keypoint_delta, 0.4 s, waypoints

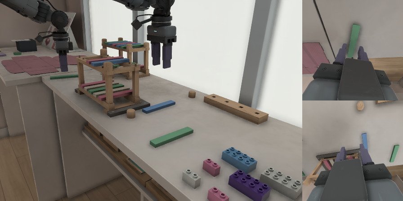R 39 175 802, 4 100 3, 61 0 -79, 44. L -388 261 1051, 0 100 0, 39 0 -92, 38. Base. Camera 308, 1 36 93, 100 -2 0

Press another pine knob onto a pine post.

R614585526510500507510500507 L500500500 B500500500
